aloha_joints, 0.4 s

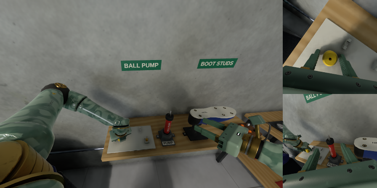R joints 53 31 -42 109 -112 50 -38, 540 1 249, 32 92 -23, 94 -33 0, 60. L joints 101 65 -127 125 -158 91 -72, 397 373 23, 17 34 -92, 89 -46 -1, 55. Torso joints 264. Head 35 31. Camera 171 52 563, 70 49 -51, 58 -82 0
[1.767, 1.140, -2.220, 2.190, -2.753, 1.590, -1.256, 0.50, 0.920, 0.541, -0.739, 1.895, -1.951, 0.870, -0.664, 0.55, 0.264, 0.614, 0.539]

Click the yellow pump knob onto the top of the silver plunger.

[1.767, 1.138, -2.218, 2.187, -2.749, 1.589, -1.259, 0.23, 0.920, 0.541, -0.740, 1.895, -1.951, 0.870, -0.664, 0.55, 0.264, 0.613, 0.539]
